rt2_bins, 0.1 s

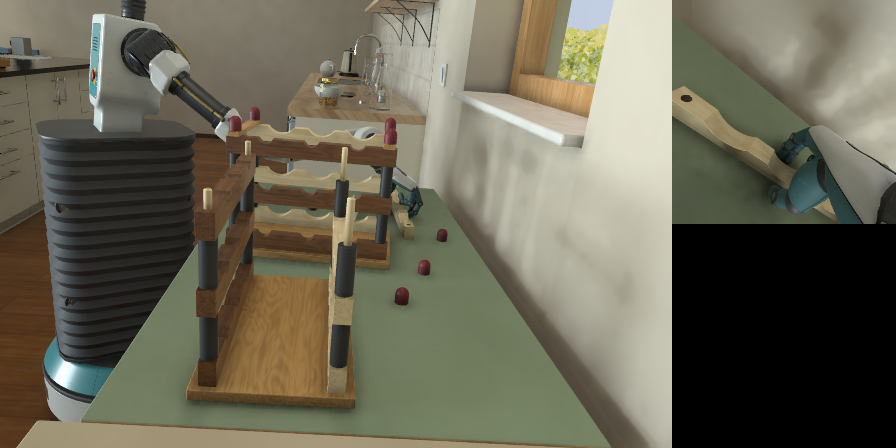R 622 -539 19, 0 0 -100, 87 -49 0, 39, tips 15 20 124, 23 74 125, 7 74 125, -10 40 66, -21 39 59. Base. Camera -284 -1672 455, 50 81 -32, 86 -50 7

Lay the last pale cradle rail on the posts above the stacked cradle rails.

0 128 128 128 128 128 128 176 128 130 128 128 126 128 128 126 128 128 128 128 128 128 128 128 128 128
